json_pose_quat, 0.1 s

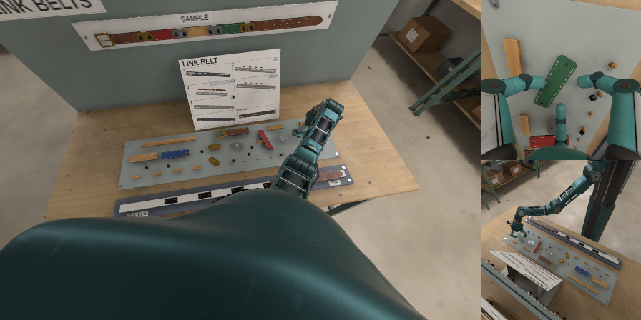R 659 -115 22, 0 0 -100, -100 -9 0, 56, tips 0 -36 141, 32 18 142, -32 18 142. Base. Head 19 62. Camera 90 21 713, 44 15 -89, 33 -95 0
{"arm": {"position": [0.659, -0.115, 0.022], "rotation": [0.001, -0.737, 0.676, 0.002], "gripper": 0.056, "thumb": [0.000, -0.036, 0.141], "index": [0.032, 0.018, 0.142], "middle": [-0.032, 0.018, 0.142]}, "base": [0.000, 0.000, 0.000], "head": [0.332, 1.089]}

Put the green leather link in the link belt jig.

{"arm": {"position": [0.661, -0.113, 0.013], "rotation": [0.001, -0.736, 0.677, 0.001], "middle": [-0.031, 0.018, 0.141]}, "head": [0.329, 1.089]}
